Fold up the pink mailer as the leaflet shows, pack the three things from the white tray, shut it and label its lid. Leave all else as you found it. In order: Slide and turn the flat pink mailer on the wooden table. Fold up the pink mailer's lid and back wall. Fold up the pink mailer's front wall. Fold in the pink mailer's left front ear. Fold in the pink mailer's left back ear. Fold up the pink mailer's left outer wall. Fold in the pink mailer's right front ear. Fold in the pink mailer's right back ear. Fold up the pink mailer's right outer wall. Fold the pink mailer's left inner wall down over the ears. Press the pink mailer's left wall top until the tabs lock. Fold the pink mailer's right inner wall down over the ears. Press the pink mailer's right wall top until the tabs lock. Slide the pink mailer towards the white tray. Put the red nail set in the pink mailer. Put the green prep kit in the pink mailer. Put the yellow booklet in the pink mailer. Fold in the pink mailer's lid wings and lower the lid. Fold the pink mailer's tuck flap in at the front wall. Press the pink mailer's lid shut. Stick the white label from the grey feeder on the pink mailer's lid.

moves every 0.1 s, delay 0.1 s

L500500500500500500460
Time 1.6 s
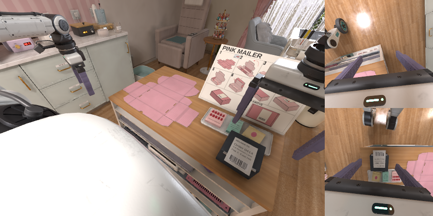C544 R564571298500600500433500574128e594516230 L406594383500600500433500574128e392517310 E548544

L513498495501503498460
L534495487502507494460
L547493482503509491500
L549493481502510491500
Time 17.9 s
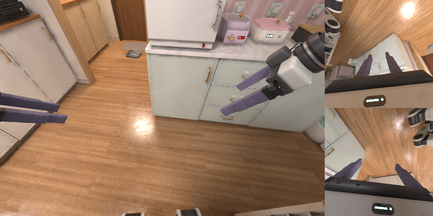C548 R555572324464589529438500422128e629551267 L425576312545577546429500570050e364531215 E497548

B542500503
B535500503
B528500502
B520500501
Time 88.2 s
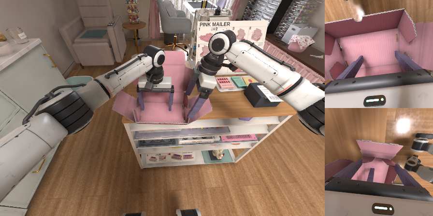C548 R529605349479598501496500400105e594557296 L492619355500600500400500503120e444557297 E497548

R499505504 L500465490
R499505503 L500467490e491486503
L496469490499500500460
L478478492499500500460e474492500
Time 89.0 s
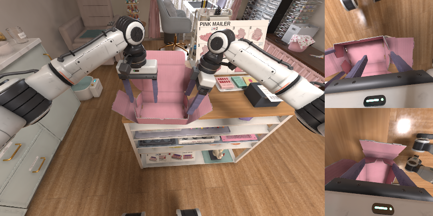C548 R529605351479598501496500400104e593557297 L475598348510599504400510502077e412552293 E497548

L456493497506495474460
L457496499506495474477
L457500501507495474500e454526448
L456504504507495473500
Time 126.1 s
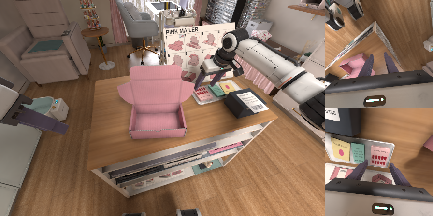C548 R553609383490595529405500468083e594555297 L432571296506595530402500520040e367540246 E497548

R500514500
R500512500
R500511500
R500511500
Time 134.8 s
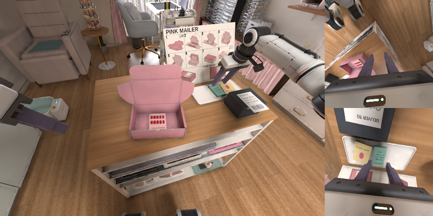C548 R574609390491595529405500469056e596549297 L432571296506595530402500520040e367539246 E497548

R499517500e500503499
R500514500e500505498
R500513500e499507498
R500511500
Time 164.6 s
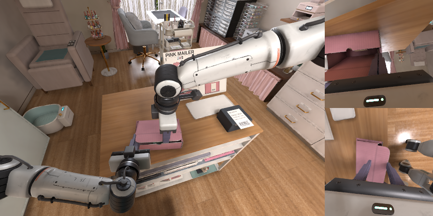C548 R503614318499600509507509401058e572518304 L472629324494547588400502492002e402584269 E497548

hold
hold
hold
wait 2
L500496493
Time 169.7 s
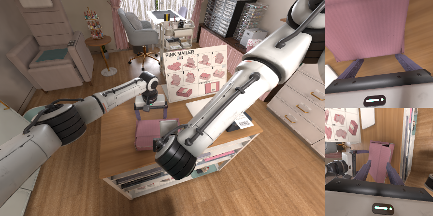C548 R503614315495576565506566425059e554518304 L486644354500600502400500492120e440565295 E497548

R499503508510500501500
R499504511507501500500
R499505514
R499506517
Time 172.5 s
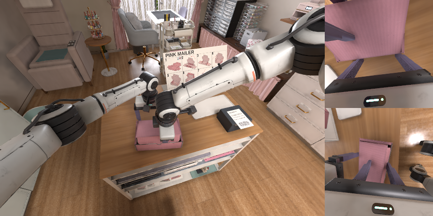C548 R502630327498598521507521403058e565523305 L486644354500600502400500492120e440565294 E497548

R500504493491500500500
R500502495493500500500
R499503496494500500500
R499505498496500500500
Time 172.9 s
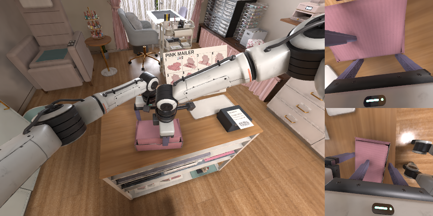C548 R503631325499599510508510401072e566525306 L487644354500600502400500493120e440565294 E497548

R499506498
R499507498
R499508498
R499509498
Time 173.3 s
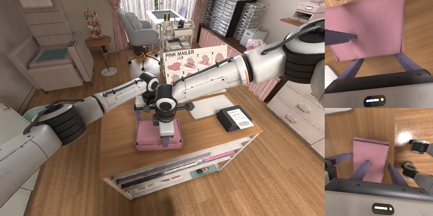C548 R503633324499600508508508401072e565527306 L486644354500600502400500493120e440565294 E497548

R499508499
R499507499e497501500
R499507499
hold
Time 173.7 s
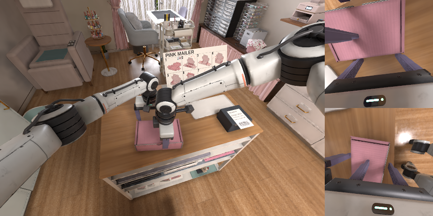C548 R503636324499600508508508401072e564527306 L487644354500600502400500493120e440565295 E497548

R499503499
hold
hold
R499492499 L500488505
R501482500 L499476510500500500460
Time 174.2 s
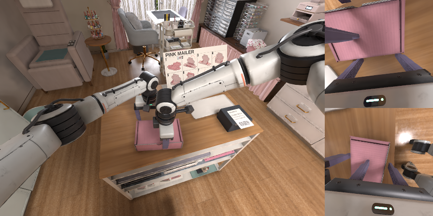C548 R503636324499600508508508401072e565527306 L486643354500600502400500493120e440564295 E497548

R512476502501500501500 L500470507502500500460
R525477502505499502464 L501470500503500500460
R533482503510497504500 L503470497505500501500
R535488502513495505500 L506471495506500501460
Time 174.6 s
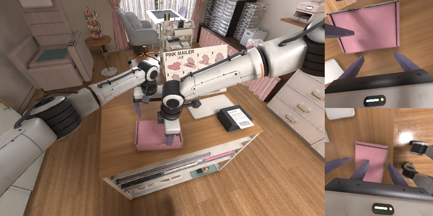C548 R510626325497599514509514401069e578519303 L487630356500600506400500493093e436559296 E497548

R536493501514494505500e555504483 L509473492506500500460e487490501
R537497502514494506500e563522478 L511474490506500500466
R537500502515495506500e566530470 L514475488507500501500
R537501502516495506500e563533461 L513478489506499501500
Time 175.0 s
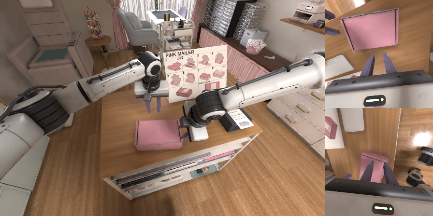C548 R526624325486593534515536408036e604526292 L491618352499599516400500493030e431556297 E497548

R537501502516495506500e559536451 L508487493503500500500
R538501503515495506500e554532442 Le500500500
R539502503515495505500e545523437 L500500500500500500500
R538502503516495505500e536517435
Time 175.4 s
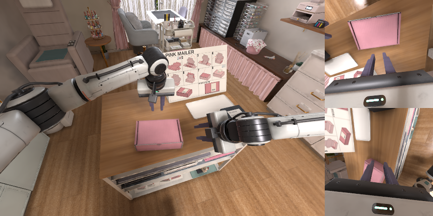C548 R543624326474581553517558420036e628539268 L494613350499598521400500493030e431555297 E497548

R538501502516495506500e527511435
R538501502515495506500
R530501501512496504500
R521500501509497503500
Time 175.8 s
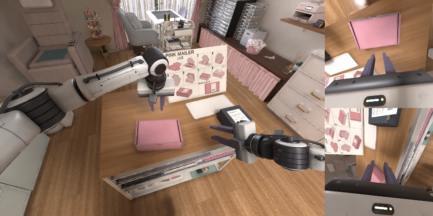C548 R560625327463564567517576437036e637542244 L494613350499598521400500492030e431555297 E497548

R517500502508498503500
R518500502508498503500
R518501501507497502500
R516501501507497502500
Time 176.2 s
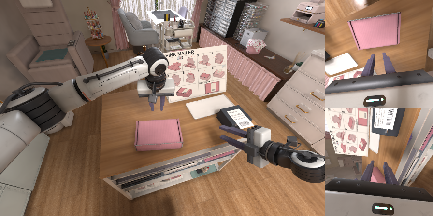C548 R568625327458554573515583447036e638541238 L494613350499598521400500492030e431555297 E497548

R515500501507498502500
R515500501506498503500
R516500501506498503500
R523501501510497504500
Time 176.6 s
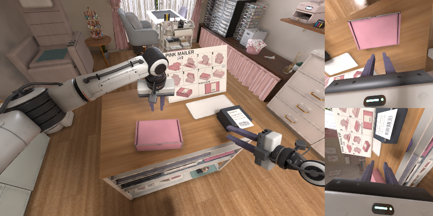C548 R575626328454545576514589456036e638540236 L494613350499598521400500492030e431555297 E497548

R530501501513496505500
R533503501514494506500
R535504503515494506500
R535507504515495506500
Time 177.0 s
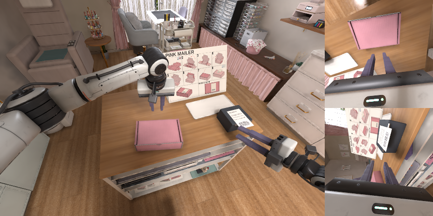C548 R589627328445526580510596475036e637545242 L494613350499598521400500492030e431555297 E497548

R535509507515495506500
R534512510511497504500
R532515513506499502500
R522510510
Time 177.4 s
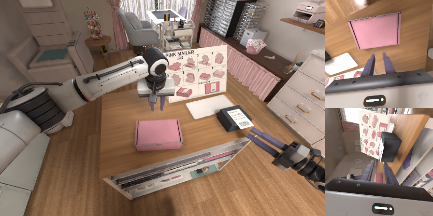C548 R604632331438507578503600493036e631559254 L494613350499598521400500492030e431555297 E497548

R509504506
hold
hold
hold
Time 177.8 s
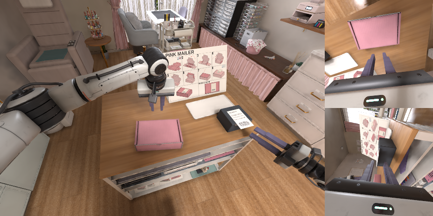C548 R608634333438506579503600494036e629562256 L494613350499598521400500492030e431555297 E497548

hold
hold
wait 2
R497499506
R493498512501500500500
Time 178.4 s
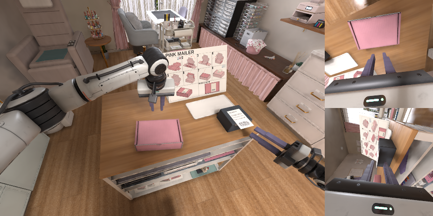C548 R608634334439506579503600494036e629561256 L494613350499598521400500492030e431555297 E497548

R490497514
R491498513501500499500
R491499512
R492500510
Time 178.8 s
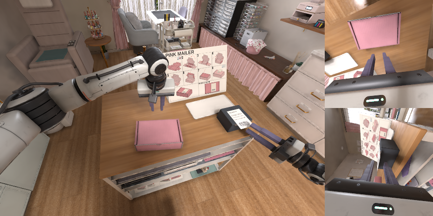C548 R604633340439505579504600496036e628562258 L494613350499598521400500492030e431555297 E497548

R495500506
hold
hold
R500500500500500500464
hold
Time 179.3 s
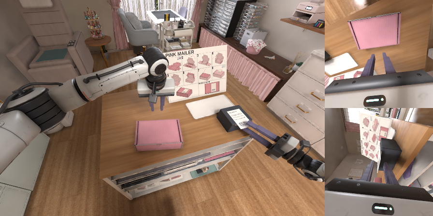C548 R602633342439505579504600496036e628562259 L494613350499598521400500492030e431555297 E497548

hold
hold
hold
hold
hold
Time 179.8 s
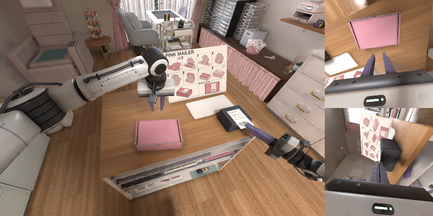C548 R602632342439505579503600496000e628562259 L494613350499598521400500492030e431555297 E497548

hold
R501498499
R501495498
R501490497
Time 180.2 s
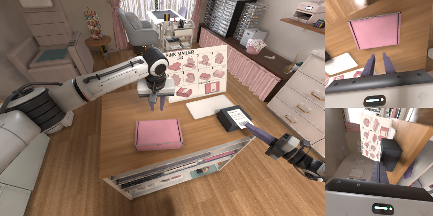C548 R602631342439505579503600496000e629561258 L494613350499598521400500492030e431555297 E497548

R502485495
R501478496
R501474498
R500469499
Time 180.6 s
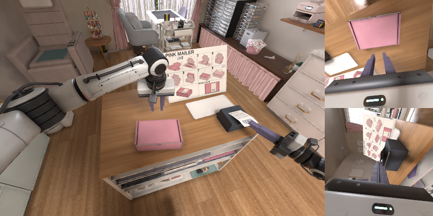C548 R603622340439506579504600496000e633553252 L494613350499598521400500492030e431555297 E497548

R500469500
R500481500
hold
hold
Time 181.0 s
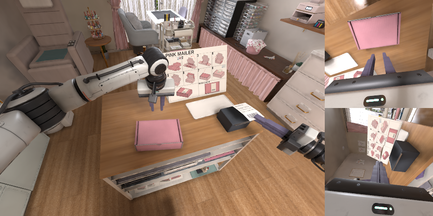C548 R603614340439506579504600496000e636547247 L494613350499598521400500492030e431555297 E497548

R500500500
R498500500
R491500499
R482500497500501500500
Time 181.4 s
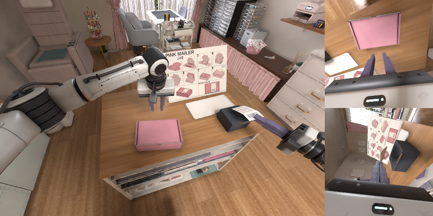C548 R601614340439505579504600496000e636547247 L494613350499598521400500492030e431555297 E497548

R475500496500502500500
R470500495
R464500495500502500500
R459500494500503500500
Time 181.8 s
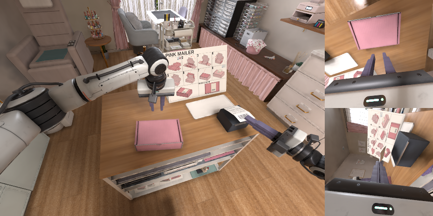C548 R587614338441505581503600496000e636546245 L494613350499598521400500492030e431555297 E497548

R455501493500503500500
R451502493500502500500
R448502492500502501500e494511517
R446502492501503501500
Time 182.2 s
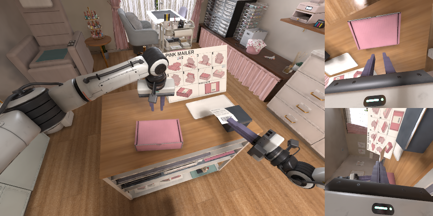C548 R566615335445505583502600496000e635550249 L494613350499598521400500492030e431555297 E497548

R444504492501503500500
R444506491500503499500
R445506492500503500500e479530528
R445507492500503500500e474533529
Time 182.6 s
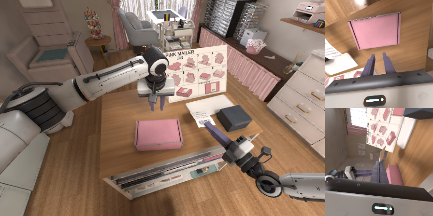C548 R541616331449504586502600496000e627561261 L494613350499598521400500492030e431555297 E497548

R447509492500503500500e470535526
R450509492501503500500e466535522
R454510493501503500500e465534517
R458511494500502500500e466531513
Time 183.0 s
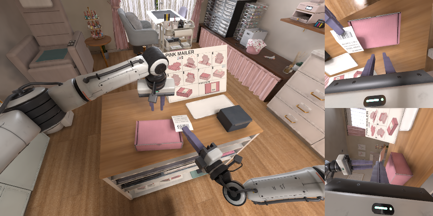C548 R518621327454503588502600497000e612577270 L494613350499598521400500492030e431555297 E497548

R463510495500502500500e468526510
R467509495
R473508496500501500500
R480507497
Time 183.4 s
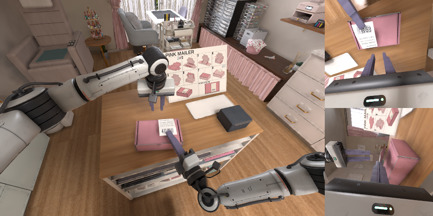C548 R504625325456503590501600497000e599588273 L494613350499598521400500492030e431555297 E497548

R488504498
R496501499499500500500
hold
hold
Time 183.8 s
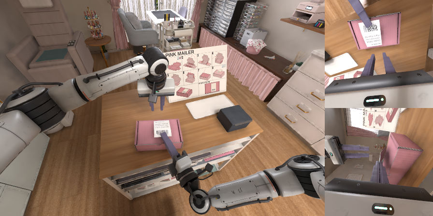C548 R500626325456504590501600497000e596590273 L494613350499598521400500492030e431555297 E497548

R500505503501500500500 L504509498
R500509505502500500500 L508517495
R500510502 L509520494
R500508498 L508520495
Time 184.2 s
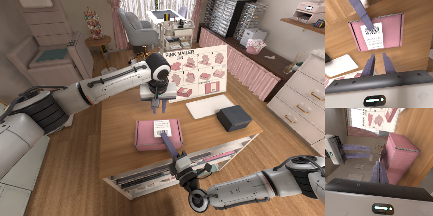C548 R501629326456502590501600498000e595591273 L497619348499598521400500492030e433558296 E497548

R500507497 L507520496
R500506498 L506521496
R501504499 L503521497
L501521498
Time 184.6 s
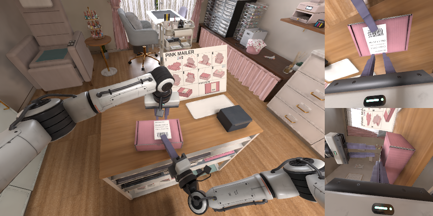C548 R501632325456502590501600498000e594592272 L499628346499598521400500492030e435563295 E497548

L500516499
L500512500e500502499
L500510500
L500508500
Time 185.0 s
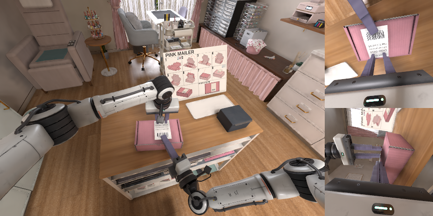C548 R501632325456502590502600498000e594592272 L499634346498598521400500492030e435565294 E497548

L500505500
hold
hold
R499499500500500500512
R499497500
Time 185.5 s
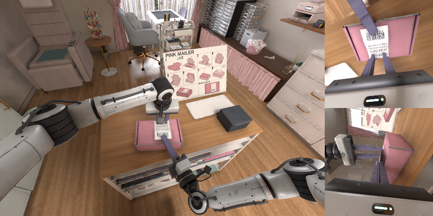C548 R501632325456502590501600498000e594592272 L499635346499598521400500493029e435565294 E497548

R499496500
R500496499
hold
R500500500
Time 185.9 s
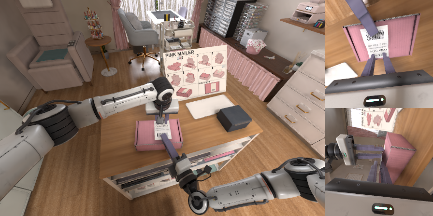C548 R501630325456502590501600498012e595592272 L499635346499598521400500493029e435565294 E497548

R503500495e501499501
R506499488
R508499486
R510499486 L500503500
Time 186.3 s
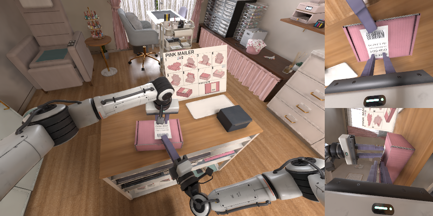C548 R502630321456502590502600498012e597591271 L499634346499598521400500493030e435565294 E497548

R517496489 L500498500
R526493492 L500493498
R530490495 L501492488
R530489497501500501540e524482495 L501497478
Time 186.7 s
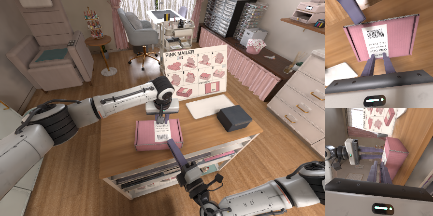C548 R511627316456503590502600498012e606587267 L499633345499598521400500492030e434565294 E497548

R530489498501500501540e523480496 L500504483
R530489499500500500540 L500507495
R529488500500500500540 L500507500
R530488501500500500540 L501506500
